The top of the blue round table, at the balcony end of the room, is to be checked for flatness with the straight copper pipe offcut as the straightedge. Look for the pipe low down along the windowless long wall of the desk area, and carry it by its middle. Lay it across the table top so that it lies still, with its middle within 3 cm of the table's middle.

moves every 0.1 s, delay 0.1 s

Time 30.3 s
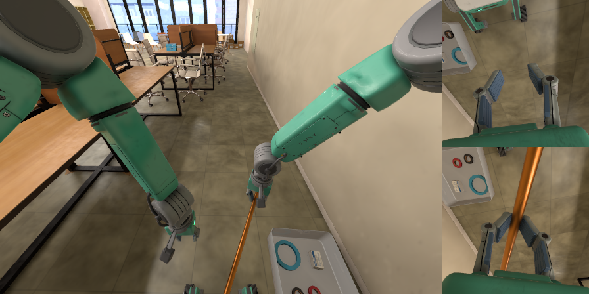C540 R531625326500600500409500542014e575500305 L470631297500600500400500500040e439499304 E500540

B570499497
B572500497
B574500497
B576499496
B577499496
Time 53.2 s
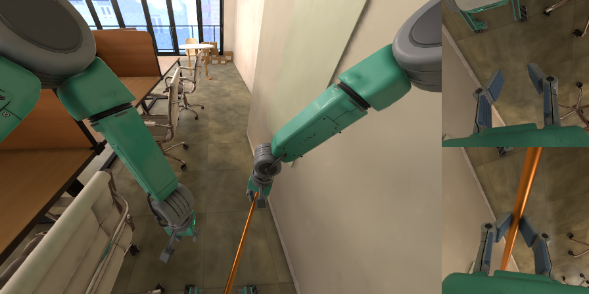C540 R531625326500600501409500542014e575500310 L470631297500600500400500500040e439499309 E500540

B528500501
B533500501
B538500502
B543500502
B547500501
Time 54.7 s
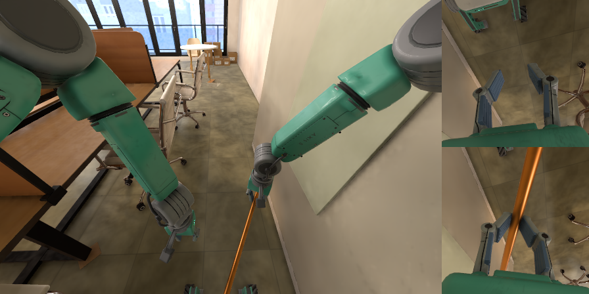C540 R531625326500600500409500542014e574500308 L470631297500600500400500500040e439499307 E500540

B576500503
B577500503
B578500503
B578500502
B577501503
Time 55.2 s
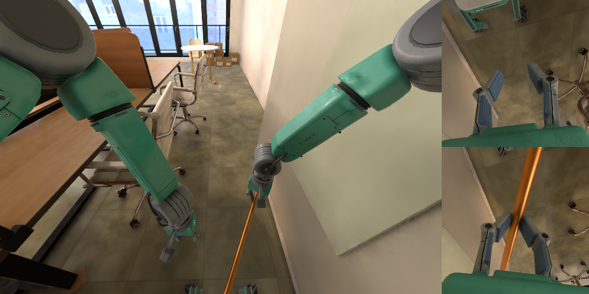C541 R531625326500600500409500542014e574500308 L470631297500600500400500500040e439499307 E500540

B577501503
B575501503
B574500502
B572500502
B570500503
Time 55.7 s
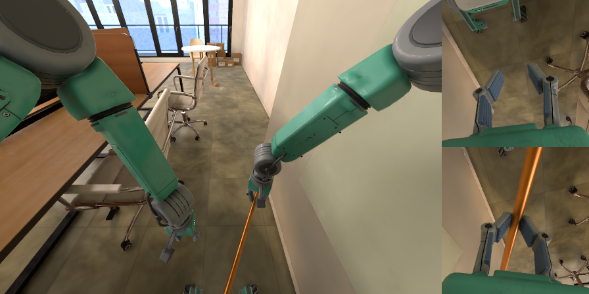C541 R531625326500600500409500542014e575500308 L470631297500600500400500500040e439499307 E500540

B568500503
B566500502
B562501502
B559501502
B555501502
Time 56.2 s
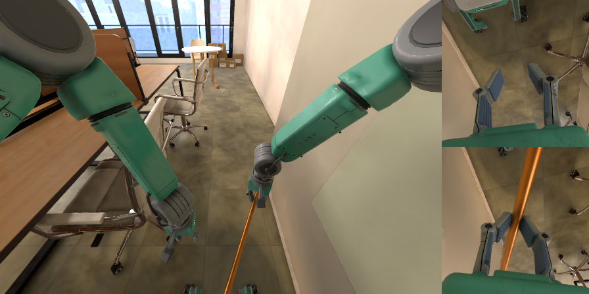C541 R531625326500600500409500542014e574499308 L470631297500600500400500500040e439499307 E500540

B551500502
B547500502
B543500502
B539500501
B534500501
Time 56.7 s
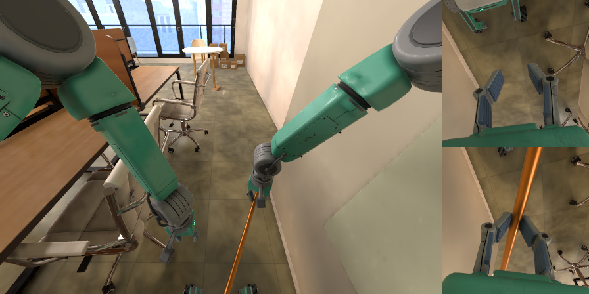C541 R531625326500600500409500542014e574499310 L470631297500600500400500500040e439499309 E500540

B529500501
B524500501
B519500501
B514500501
B508500500
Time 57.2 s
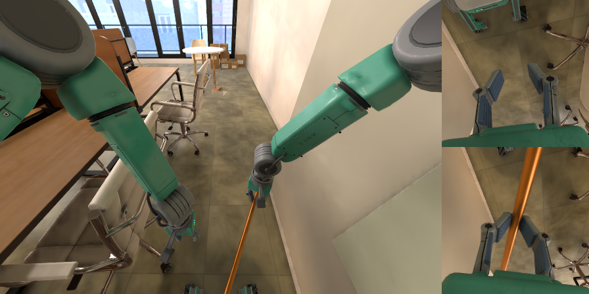C541 R531625326500600500409500542014e574499308 L470631297500600500400500500040e439499308 E500540

B504500500
B503500500
B507500500
B512500500
B518500500
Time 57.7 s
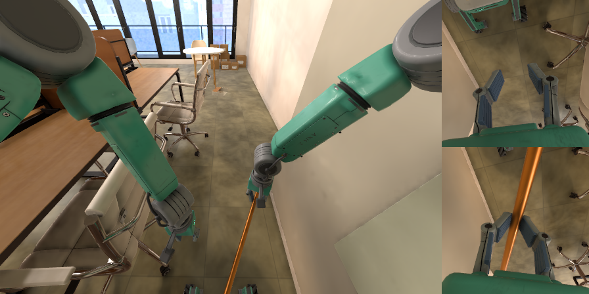C540 R531624326500600501409500542014e574500310 L470631297500600500400500500040e439499309 E500540

B523500500
B528500500
B533501500
B537501500
B542500500
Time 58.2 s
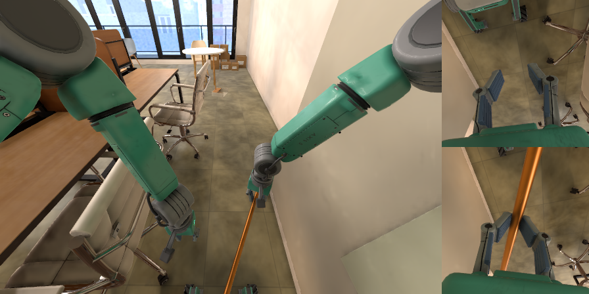C540 R531625326500600500409500542014e574500309 L470631297500600500400500500040e439499308 E500540

B546500500
B550500500
B554500500
B559500500
B562500500
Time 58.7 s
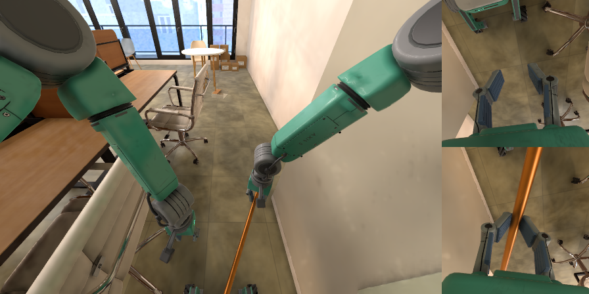C540 R531625326500600500409500542014e575500309 L470631297500600500400500500040e439499308 E500540

B565500499
B567500499
B569501500
B572501500
B574501500
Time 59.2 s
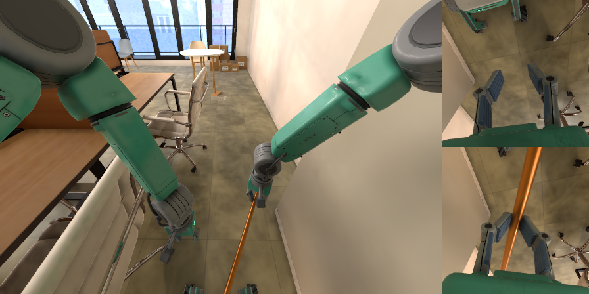C540 R531625326500600500409500542014e574500312 L470631297500600500400500500040e439499311 E500540

B575500500
B576500500
B577500500
B578500500
B577500500
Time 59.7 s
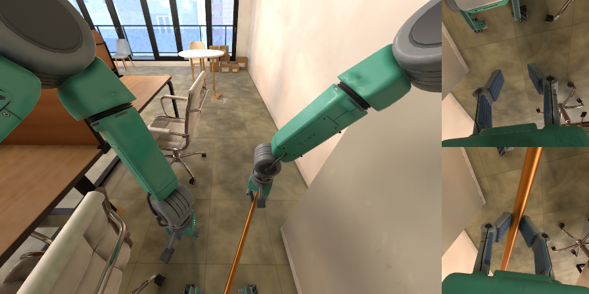C540 R531625326500600500409500542014e575500312 L470631297500600500400500500040e439499312 E500540

B577501500
B576501500
B575500500
B574500500
B573500500
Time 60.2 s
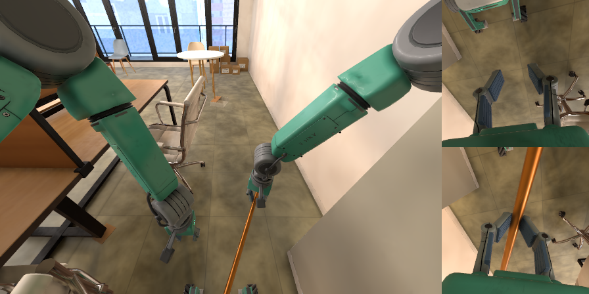C541 R531625326500600500409500542014e575500312 L470631297500600500400500500040e439499311 E500540

B570500500
B568500500
B565501500
B562501500
B558500499
